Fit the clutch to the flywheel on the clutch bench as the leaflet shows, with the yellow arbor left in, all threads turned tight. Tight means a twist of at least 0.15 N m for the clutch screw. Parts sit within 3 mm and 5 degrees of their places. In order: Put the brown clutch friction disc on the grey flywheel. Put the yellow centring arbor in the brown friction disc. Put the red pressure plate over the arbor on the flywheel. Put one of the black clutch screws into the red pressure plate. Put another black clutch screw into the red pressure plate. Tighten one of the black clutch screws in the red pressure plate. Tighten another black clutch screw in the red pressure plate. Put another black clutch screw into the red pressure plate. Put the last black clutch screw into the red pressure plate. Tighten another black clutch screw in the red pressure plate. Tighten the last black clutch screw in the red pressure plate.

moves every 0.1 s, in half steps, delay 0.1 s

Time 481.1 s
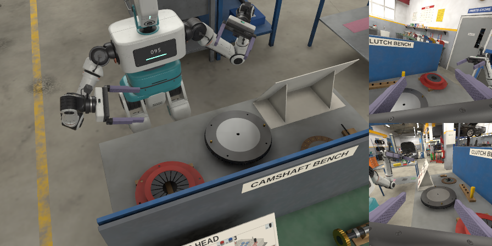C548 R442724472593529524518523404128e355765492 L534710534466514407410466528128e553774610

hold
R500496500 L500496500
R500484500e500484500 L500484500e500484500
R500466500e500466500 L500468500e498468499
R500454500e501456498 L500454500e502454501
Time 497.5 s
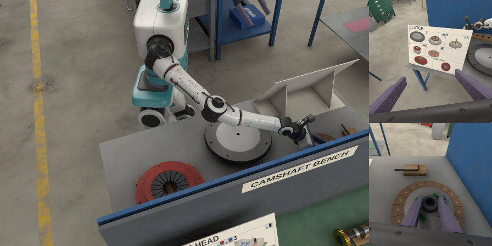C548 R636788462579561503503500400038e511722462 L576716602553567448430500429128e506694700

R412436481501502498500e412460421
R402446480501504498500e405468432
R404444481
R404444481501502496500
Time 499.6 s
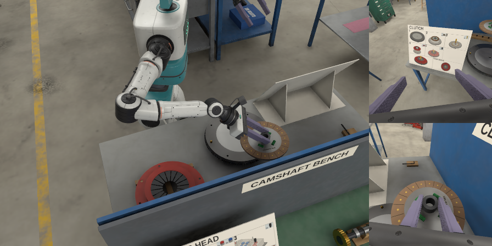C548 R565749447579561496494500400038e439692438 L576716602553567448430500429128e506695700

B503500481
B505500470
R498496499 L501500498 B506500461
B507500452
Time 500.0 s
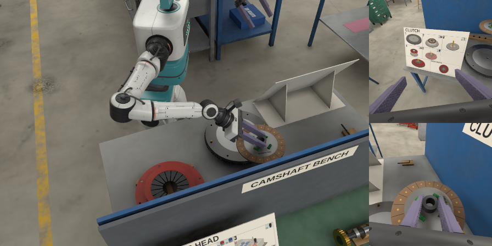C548 R559749441579561491489500401038e433692438 L578716595550567445426500432128e514695697

R496494499 B509499445
B510499438
L500500500 B510499432
R498496499 B511500427
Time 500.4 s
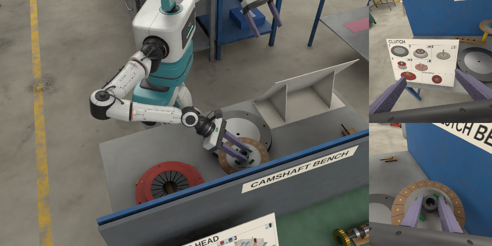C548 R539749424577561478472500404038e414692443 L584716573540567438416500446128e538695684

B512499424
B512499422
B512499422
B512499422
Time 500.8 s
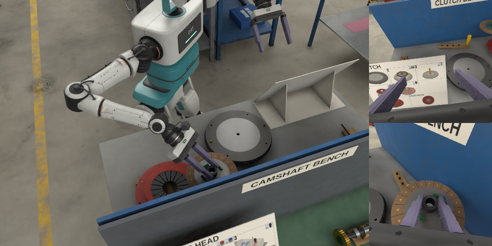C548 R507749406569561461451500413038e389692454 L585716541525567430406500467128e566695659

B512499424
R499494502 B511499427
B510500432
B509500437
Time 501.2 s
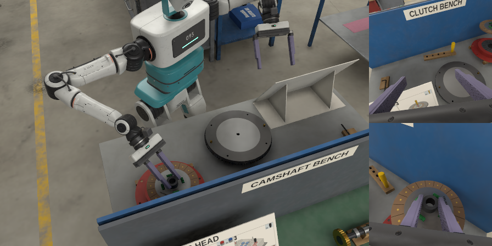C548 R471749397558561446432500427038e368692470 L578716509508567426401500490128e588695629

B509500444
B508499452
B506499460
R501494502 B504500469
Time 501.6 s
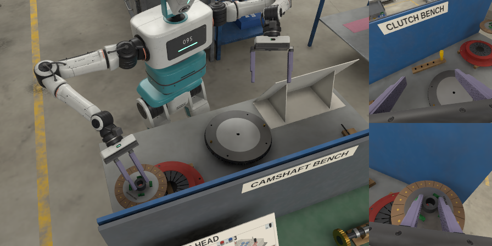C548 R443749395548561436420500440038e355692486 L569716487495567426400500507128e599694603

L501498504 B503500479
R503494503 B502500489
R504494501 L503500503
hold
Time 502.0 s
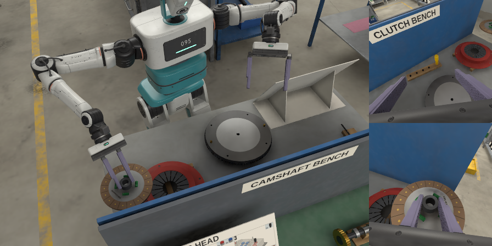C548 R432749396543561433416500446038e351692493 L564716479490567427401500514128e602694593

hold
hold
hold
R518494509500496500500
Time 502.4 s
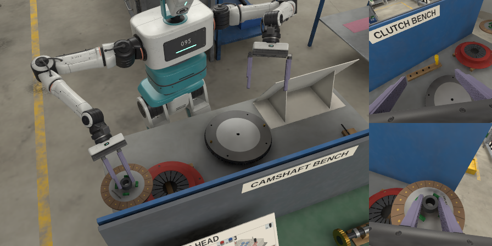C548 R433749396543561433416500446038e351692492 L564716479490567426401500514128e602695593

R543494518501490502500
R571494527503482503500
R588492533503478505500
R601490539501474504500
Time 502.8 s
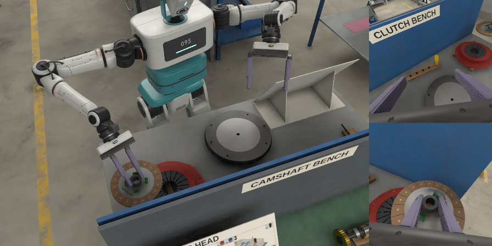C548 R444749400548563439422500438038e353694488 L564716479490567426401500514128e602695593

R605490540501472502500
R607490541503472503500
R606490538503472503500
R605492540502472501500
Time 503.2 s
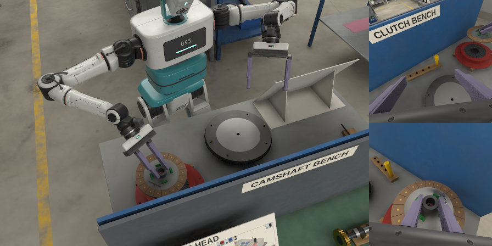C548 R468748408557567452436499423038e360700475 L564716479490567426401500514128e602695593

R604494544500472500500
R602496552500472500500e558518448
R598498557502472499500
R590504563502472499500
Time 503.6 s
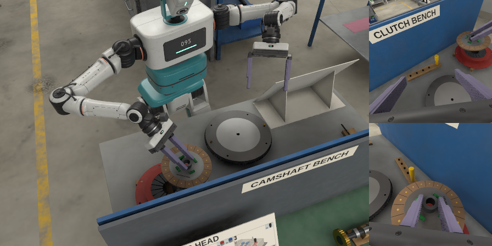C548 R491748418565569466454500411038e373706462 L564716479490567426401500514128e602695593

R586508572501470498500
R580514577499470498500
R577516582501472496500
R569520586501472496500e554518480
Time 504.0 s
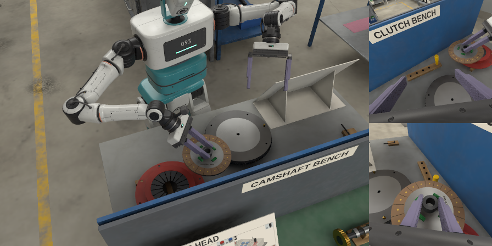C548 R510752434571568482476500403038e386711454 L564716479490567426401500514128e602695593

R564522591501472496500e551518483
R561524592499472496500e554524486
R561524592500472494500e555528489
R559524592500472494500e557528491
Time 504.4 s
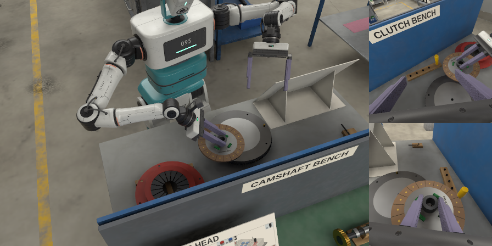C548 R525758453575566498497501400038e398716449 L564716479490567426401500514128e602695593

R557524591502472494500e562528495
R557524591502474492500e563530499
R556524587501474490500
R547532578500476492500
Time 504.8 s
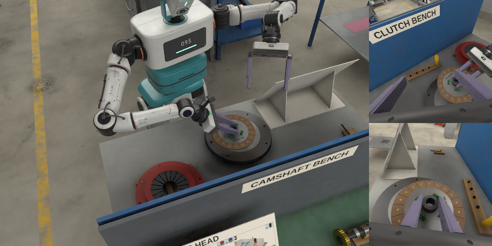C548 R539764473577563515518501402038e412722448 L565716479490567426401500514128e602695593

R537536560500482494500
R519540535
R505532512501498498500
R498518499
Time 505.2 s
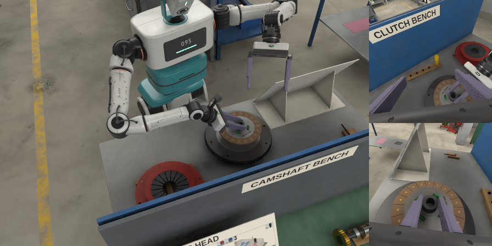C548 R546773484576560523528500404038e422730450 L565716479490567426401500514128e602695593

hold
hold
hold
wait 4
R498508501
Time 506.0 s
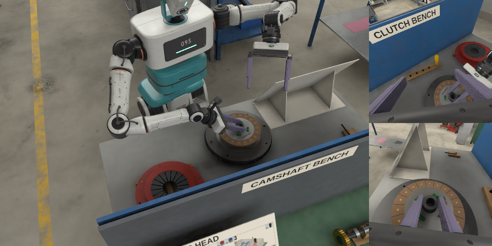C548 R546775484576560523529500404038e422731450 L565716479489567426401500514128e602695593

R495520503
R495524503
R498520501
R498518501
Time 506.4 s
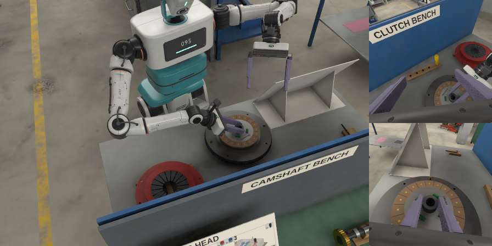C548 R545779484576560523529500404038e421733451 L565716479489567426401500514128e602695593

R499516502500500500525
R499508502
R499500502
hold
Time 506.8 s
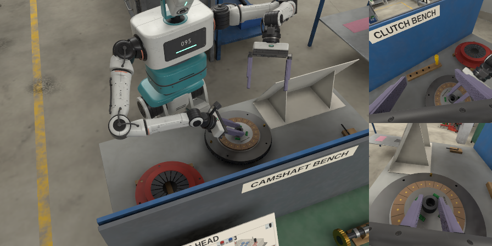C548 R546783485577560523529500404049e421735452 L565716479490567426401500514128e602695593

hold
hold
hold
hold
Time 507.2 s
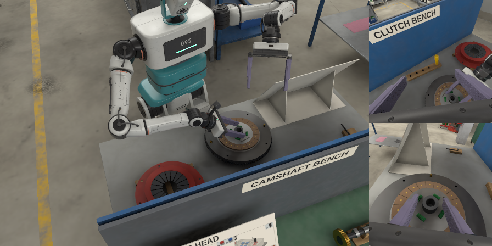C548 R546783485577560523529500404063e421735452 L564716479490567426401500514128e602695593

hold
hold
R500504500
hold
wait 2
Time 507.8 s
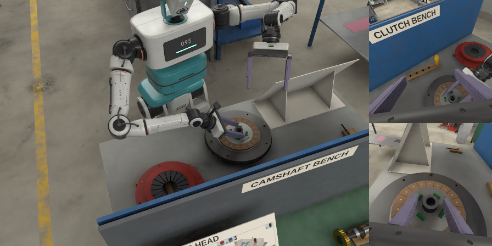C548 R545784485576560523528500404063e421735453 L564716479490567426401500514128e602695593

R490486497e490484493
R479470492
R470456481
R465446469500502500500
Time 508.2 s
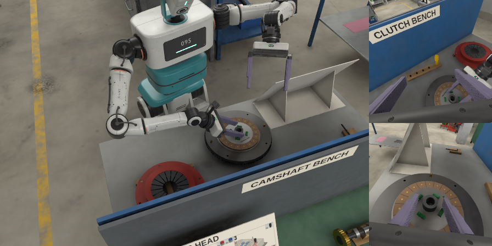C548 R543780484577560523528500404063e419732451 L564716479489567426401500514128e602694593

R469448448501512502500
R478454425501524504497
R484464410501532504500
R490472402499534504500
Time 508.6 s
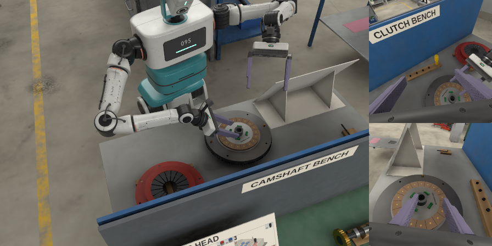C548 R537769473577561516519501402063e410726449 L564716479489567426401500514128e602694593

R494476396499534504500e489482495
R495474395499534502500e493480494
R492474396498534499500
R492474398498534499496
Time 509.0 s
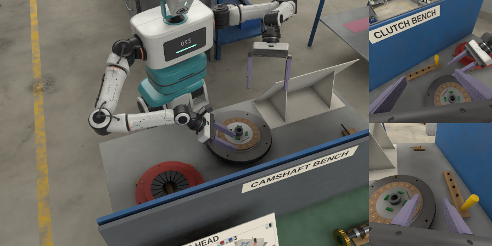C548 R535763450577563496493501400060e407722448 L564716479490567426401500514128e602695593

R493476398499536498500
R499484400499534498500
R510510420499526498500
R521530441499516498500
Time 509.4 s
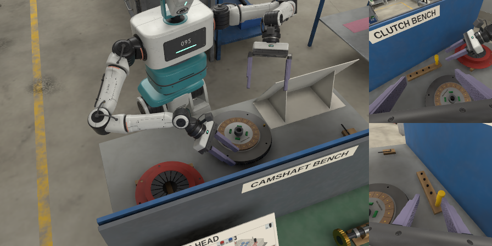C548 R533759428574562475468501405056e408721448 L564716479490567426401500514128e602695593

R521538469
R516530486
R507516496e511500499
hold
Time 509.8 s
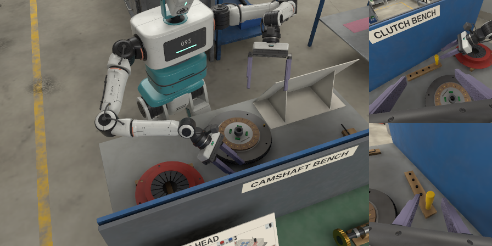C548 R537765419573562470461501408056e413725449 L564716479490567426401500514128e602695593

R500500500
hold
R502502501
R509510498
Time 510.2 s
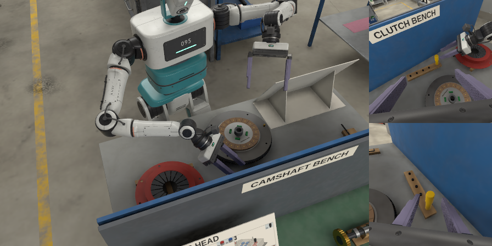C548 R537766419573561470461501408056e413724448 L564716479490567426401500514128e602695593

R518522495
R528532489
R535536487
R533536486
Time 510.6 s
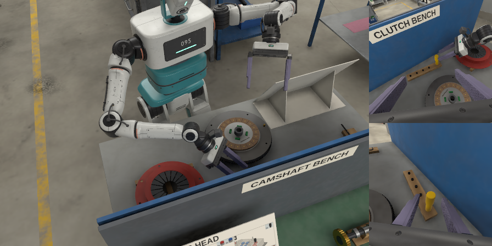C548 R541770418573561470461501408056e418726449 L564716479490567426401500514128e602695593

R530532488
R524526490
R519518493
R509510496
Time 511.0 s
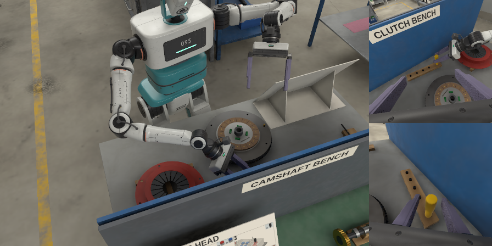C548 R548777415573561470462501408056e425730450 L564716479490567426401500514128e602695593

hold
hold
R500498500500500500460
R500500500500500500460
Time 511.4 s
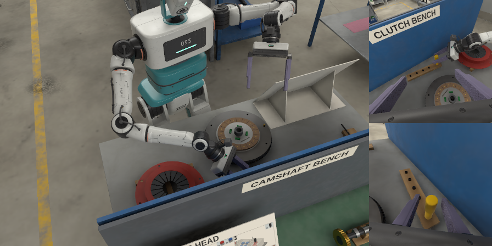C548 R549779415573561470461501408056e427730450 L564716479490567426401500514128e602695593

R500500500500500500460
R500500500500500500460
R500500500500500500469
hold
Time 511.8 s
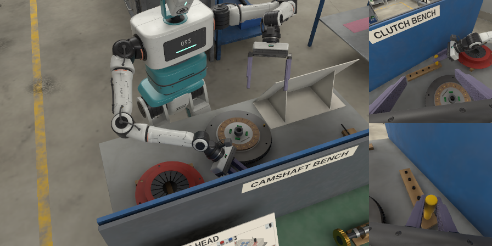C548 R549779415573561470461501408026e427730450 L564716479490567426401500514128e602695593

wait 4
R500480500
R500458506
R500444529499492502500
R500442560501482504500
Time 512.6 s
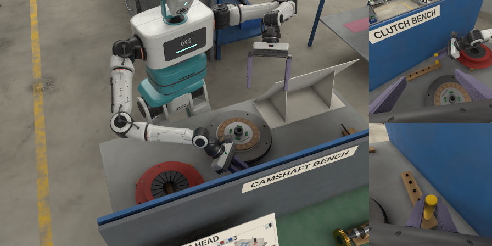C548 R549773416573561470462501407026e426728449 L564716479490567426401500514128e602695593

R500452587501476502500e484472489
R499468606501470502500e486478492
R499476614501468502500e489484495
R499476614501466502500
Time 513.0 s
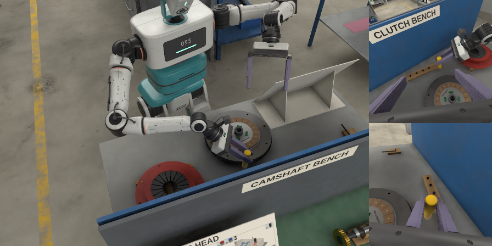C548 R549763436576563485481500402026e423723447 L564716479489567426401500514128e602695593

R498476616502466501500
R496476615500466500500
R496474615501468498500
R499476614503468497500
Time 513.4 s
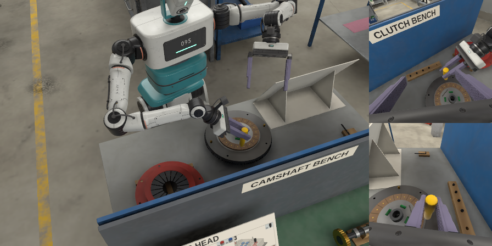C548 R549758461577564504506500400026e423721447 L564716479489567426401500514128e602695593

R499480608501468496500e515492498
R498488595501470496500
R497508562501482498500
R499526527
